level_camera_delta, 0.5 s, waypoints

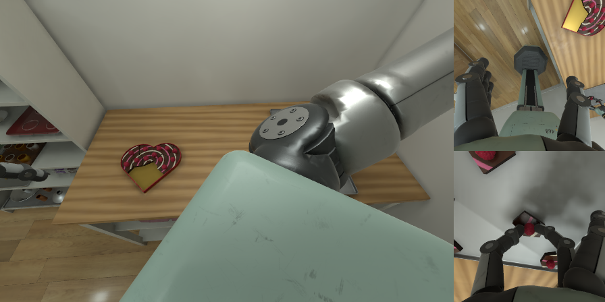R 384 632 389, -1 100 -1, 36 -1 -93, 15, tips 0 -17 145, 23 98 133, 0 15 146, -23 97 133. L -334 239 61, 0 100 0, 50 0 87, 126, tips 0 76 145, 23 -74 147, 0 -74 147, -23 -74 147. Base. Head -60 54. Camera 1464, 0 81 58, 100 0 0

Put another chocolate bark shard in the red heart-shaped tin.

R492471501500499501485t500506499i500493506m500493497r500496503 L500500500500500500500 B500500500 E501500
